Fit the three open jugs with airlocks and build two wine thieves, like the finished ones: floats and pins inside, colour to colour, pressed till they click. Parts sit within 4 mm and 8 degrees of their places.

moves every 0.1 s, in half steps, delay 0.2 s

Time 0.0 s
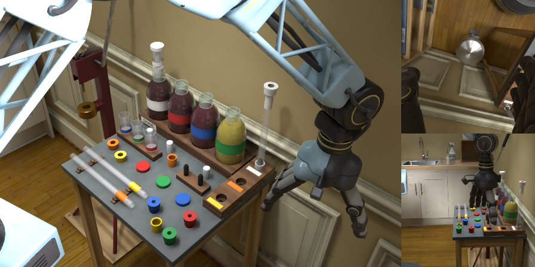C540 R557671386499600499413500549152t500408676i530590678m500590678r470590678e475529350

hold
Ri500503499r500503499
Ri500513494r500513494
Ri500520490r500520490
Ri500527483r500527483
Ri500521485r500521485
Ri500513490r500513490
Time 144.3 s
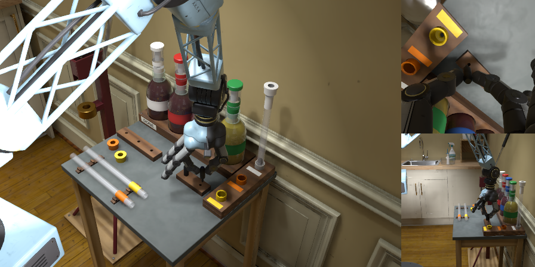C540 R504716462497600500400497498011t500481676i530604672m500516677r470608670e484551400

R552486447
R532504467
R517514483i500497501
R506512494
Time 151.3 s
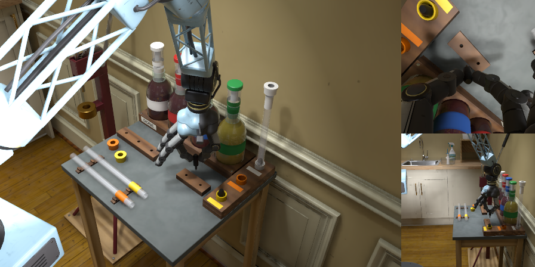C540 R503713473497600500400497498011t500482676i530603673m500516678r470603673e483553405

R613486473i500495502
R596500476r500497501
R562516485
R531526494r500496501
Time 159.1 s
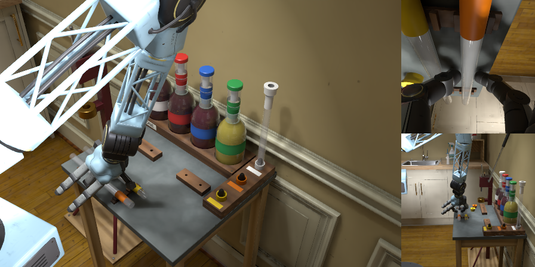C540 R425736470464587534432500427019t500477676i530624657m500519678r470624657e484568420

R503478500499500499500t500523490i500494505m500465481r500493506
R508454497496498496500t500531483i500493506m500454470r500492506
R531430491490494490500t500529485i500492506m500456473r500492506
R555420487484490482500t500531484i500492506m500454471r500492506
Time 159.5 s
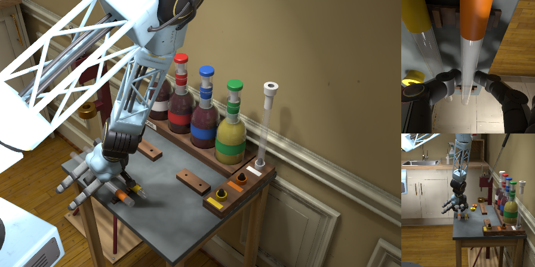C540 R426731470465588533432500426014t500479675i530620661m500517677r470618662e483563418

R575420486480486475500i500492506m500453470r500492505
R580428489477484472500t500531484i500492505r500492505
R585436491474482469500i500492505r500492505
R585440491476482468500i500492505r500492505
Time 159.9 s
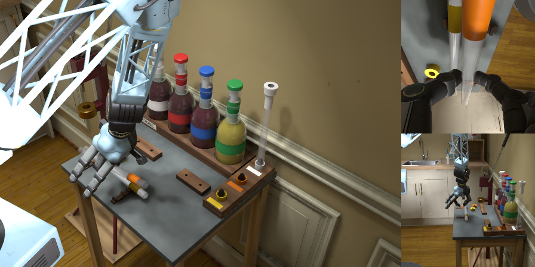C540 R440716467477596518439501421014t500480675i530610669m500517677r470608669e479547404

R582446493477482463500i500492504r500492505
R583450495477482461500r500492504
R583452498477482461500
R583454498478482459500i500495502r500496502
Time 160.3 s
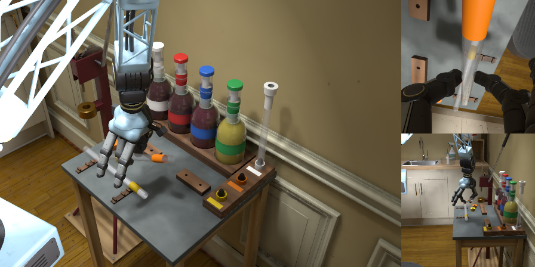C540 R458704465500600501450501413014t500480675i530600674m500517677r470599675e468537403

R583458498480480458500
R582460499481480456500
R583462501483482455500
R586462500484482454500
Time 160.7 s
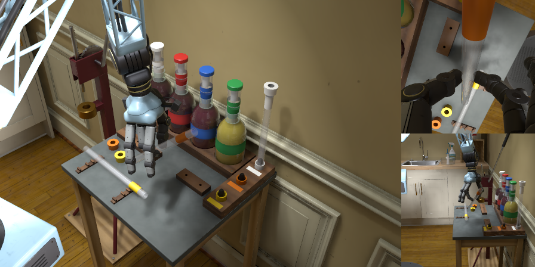C540 R475695464528595489463500407014t500480675i530595676m500517677r470595676e456532409

R588464502485480455500
R589466503487482456500
R593468505490482456500
R596470505492482456500
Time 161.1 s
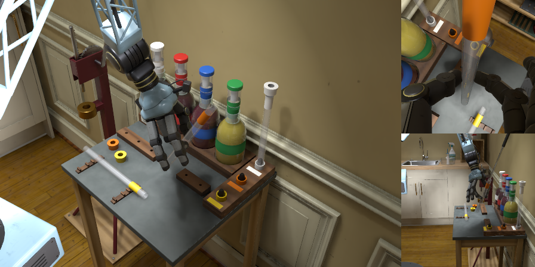C540 R494687464556581485475500403014t500480675i530595676m500517677r470595676e448531415

R600474506494482458500
R605478507494484460500e512530531
R599490510495486468500
R586502509498490473500
